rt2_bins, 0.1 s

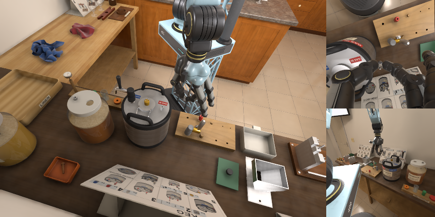R 351 455 288, -1 0 -100, -46 89 0, 6, tips 0 -17 175, 30 98 176, 0 13 178, -30 98 175. Base. Camera 665 782 763, -34 -51 -79, -88 47 7

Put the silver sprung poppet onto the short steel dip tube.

0 141 123 128 129 128 120 255 128 128 128 128 128 128 128 128 128 128 128 128 128 128 128
